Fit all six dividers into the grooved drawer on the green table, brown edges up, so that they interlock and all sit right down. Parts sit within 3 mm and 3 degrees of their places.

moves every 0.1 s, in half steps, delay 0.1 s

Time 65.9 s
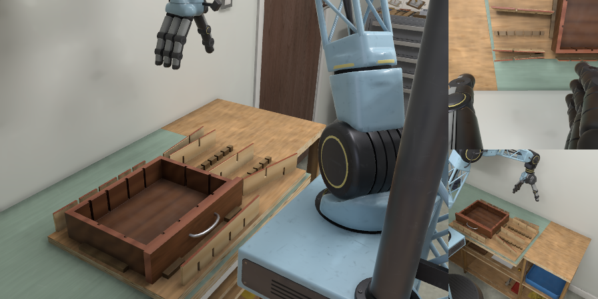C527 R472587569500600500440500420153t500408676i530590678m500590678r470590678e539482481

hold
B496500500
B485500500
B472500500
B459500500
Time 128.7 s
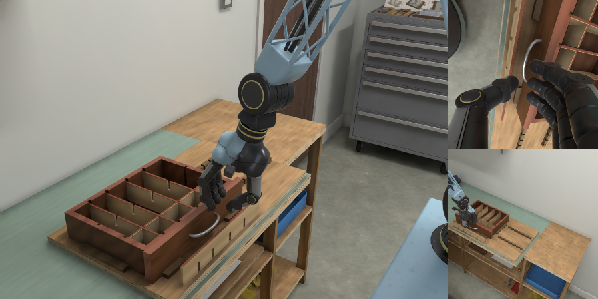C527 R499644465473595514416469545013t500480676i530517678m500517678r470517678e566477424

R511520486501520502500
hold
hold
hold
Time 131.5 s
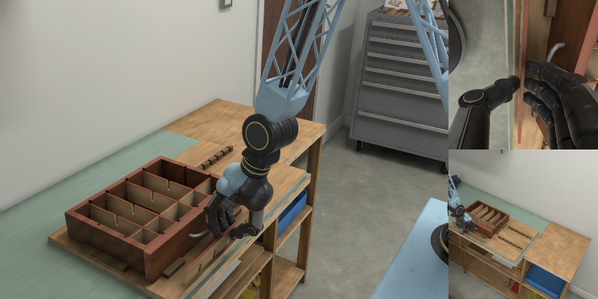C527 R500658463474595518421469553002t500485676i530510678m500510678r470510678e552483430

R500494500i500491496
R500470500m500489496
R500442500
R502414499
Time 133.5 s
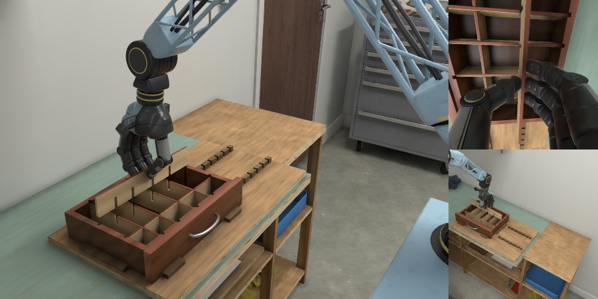C527 R450638494489599504418488556000t500486676i530510678m500510678r470510678e533497439

hold
R500500500500498500500
R500500500
R500506500
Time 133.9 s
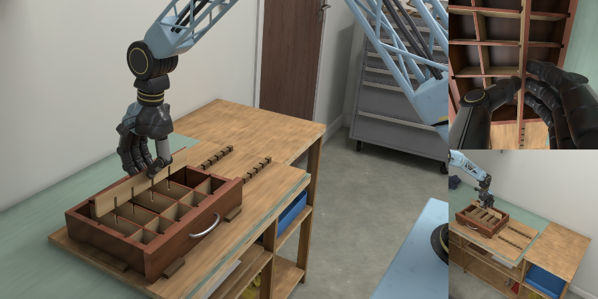C527 R450637494488599504417488555000t500486676i530510678m500510678r470510678e533497439

R500514500
R501518502498500501500
R503518503
R502516501502500499500
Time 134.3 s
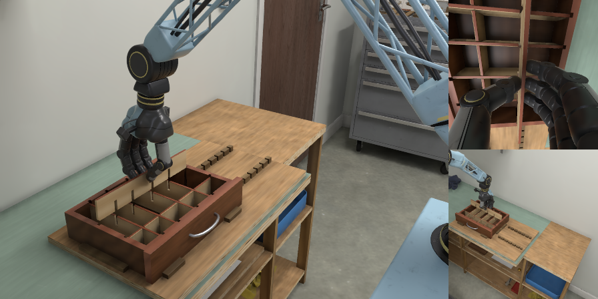C527 R450641494488599503417488555000t500486676i530510678m500510678r470510678e532499440

R499514496505500496500
R497508497505500496500
hold
hold
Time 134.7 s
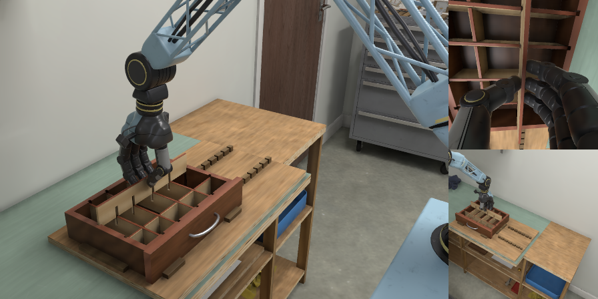C527 R450643494490599506417488555000t500486676i530510678m500510678r470510678e530500439

hold
R499514498
R499528498502500499500
R499536498
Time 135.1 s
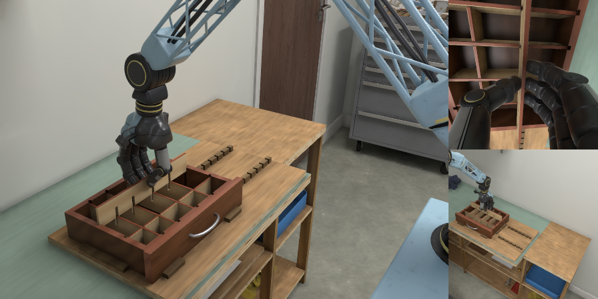C527 R450645494490599506417488555000t500486676i530510678m500510678r470510678e528501439

R501536498
R500536500
R501534502
R500526500
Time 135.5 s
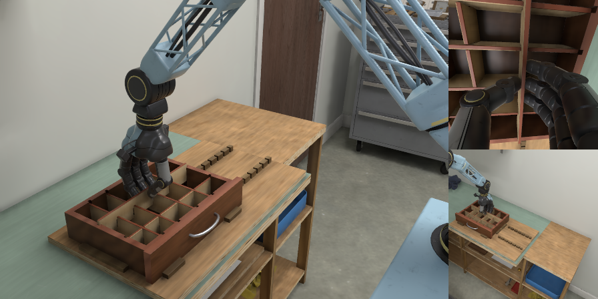C527 R450654494491599507417488554000t500486676i530510678m500510678r470510678e525505441

R500518500
hold
hold
R500504500
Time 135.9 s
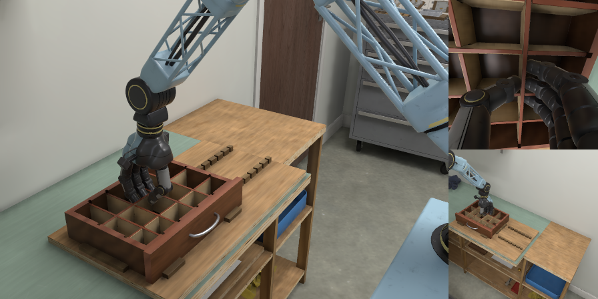C527 R450656494490599507417488554002t500486676i530511678m500510678r470510678e524506441

hold
Rt500514494i500493497m500492497r500493497
Rt500505498i500498499m500497499r500498499
R500502500t500499500i500501500m500501500r500501500
R500500500
Rt500499500i500501500m500501500r500501500
R500498500t500499500i500501500m500501500r500501500
R500492500t500497500i500503500m500503500r500503500
R500472500t500493500i500507500m500508500r500507500
R502446499t500489500i500510500m500511500r500511500
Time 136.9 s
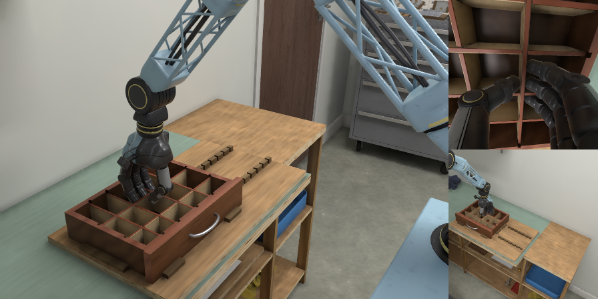C527 R450655494490599507417488554007t500483676i530513678m500513678r470513678e525504441

R504422501t500488500i500512500m500512500r500512500
R507408502t500488500i500512500m500512500r500513500
R514404506t500488500i500512500m500512500r500512500
R524406510t500488500i500512500m500512500r500512500
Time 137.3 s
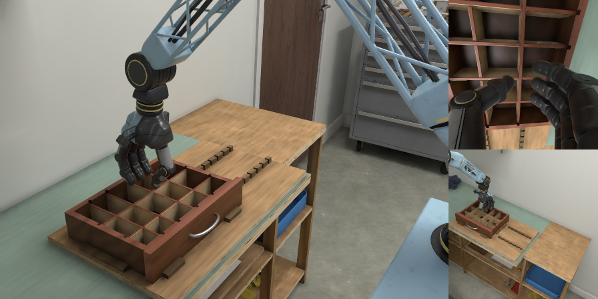C527 R451637494490599507417487554033t500470676i530526678m500527678r470527678e534496436

R528412510t500487500i500512500m500512500r500512500
R528420510t500492500i500509500
R524436510
R517452508
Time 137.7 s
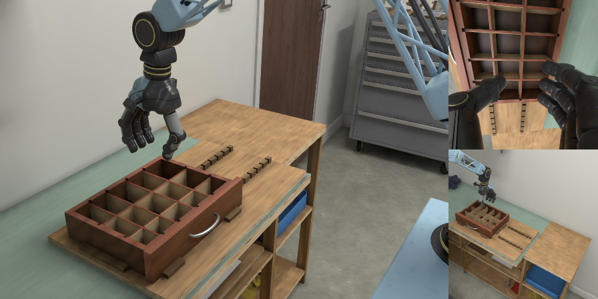C527 R457617496490599507417487554059t500458676i530540678m500540679r470540678e544488432

R507476504
R502492501
hold
R500500500
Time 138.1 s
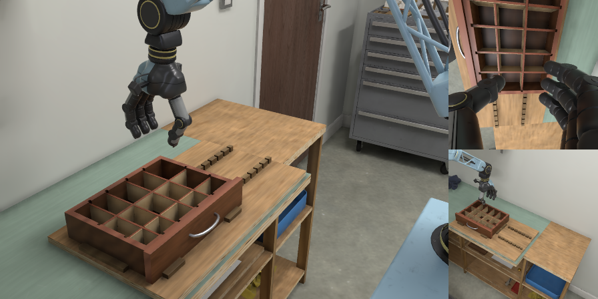C527 R458614497490599507417488554059t500458676i530540678m500540679r470540678e546487432

hold
hold
hold
hold
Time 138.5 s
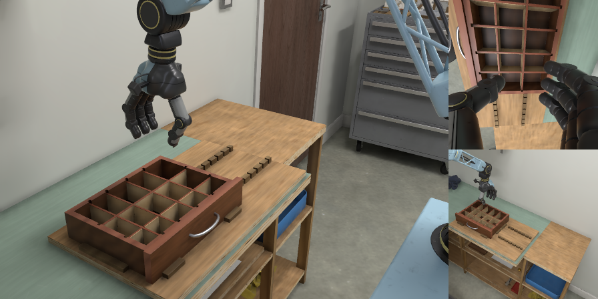C527 R458614497490599507417488554059t500458676i530540678m500540679r470540678e546487432

hold
hold
hold
hold
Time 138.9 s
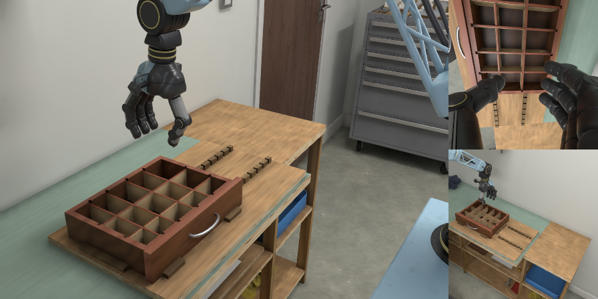C527 R458614497490599507417488554059t500458676i530540678m500540679r470540678e546487432

done
